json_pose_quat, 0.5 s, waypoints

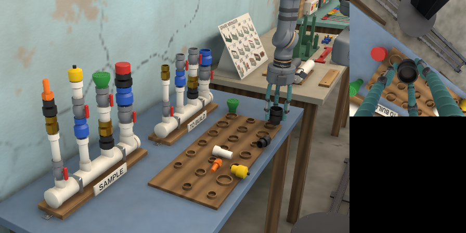R 325 126 847, 0 1 -100, -99 16 0, 56. Base. Camera -55 1526 1504, 46 -78 -43, -86 -51 0
{"arm": {"position": [0.325, 0.126, 0.847], "rotation": [0.003, -0.648, 0.762, 0.003], "gripper": 0.056}, "base": [0.000, 0.000, 0.000]}

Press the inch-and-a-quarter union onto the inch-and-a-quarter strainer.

{"arm": {"position": [0.328, 0.125, 0.867], "rotation": [0.003, -0.650, 0.760, -0.003], "gripper": 0.047}}
